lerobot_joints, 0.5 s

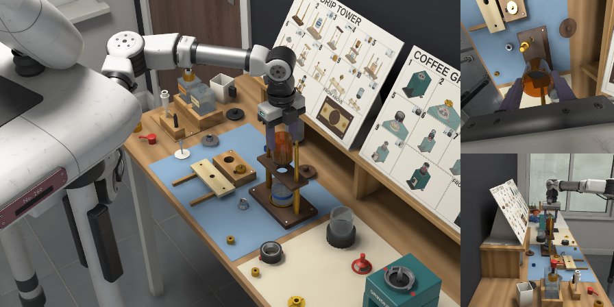R joints -36 103 91 101 77 86 45, 729 -135 215, 0 0 -100, 94 -33 1, 53. Torso joints 671. Camera -439 -973 1329, 59 51 -62, 62 -78 -5
{"j1.pos": -36.0, "j2.pos": 103.1, "j3.pos": 90.7, "j4.pos": 101.3, "j5.pos": 77.4, "j6.pos": 86.5, "j7.pos": 44.6, "grip.pos": 48, "t1.pos": 671.0}

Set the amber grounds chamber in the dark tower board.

{"j1.pos": -36.0, "j2.pos": 100.9, "j3.pos": 93.5, "j4.pos": 102.3, "j5.pos": 80.1, "j6.pos": 84.1, "j7.pos": 44.0, "grip.pos": 45, "t1.pos": 671.0}
